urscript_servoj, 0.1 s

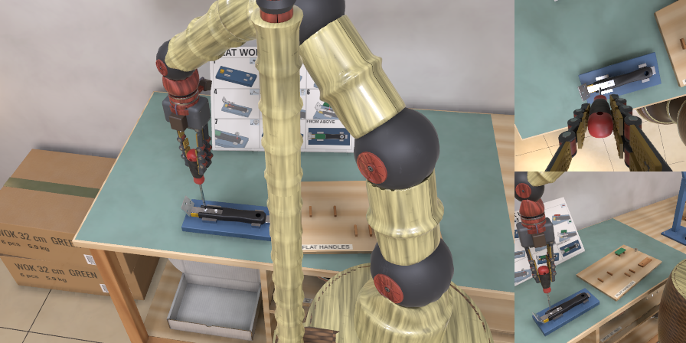R joints -52 15 23 90 0 51 -112, 388 463 216, 0 0 -100, -28 -96 0, 31. Torso joints 145. Camera -504 127 1080, 70 15 -70, 15 -99 -6
servoj([-0.9115, 0.2669, 0.3993, 1.5779, 0.0006, 0.8924, -1.9472])
rq_move(195)
set_torso([0.145])

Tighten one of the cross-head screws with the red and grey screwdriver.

servoj([-0.9107, 0.2596, 0.4040, 1.5828, 0.0023, 0.8832, -2.3939])
rq_move(255)
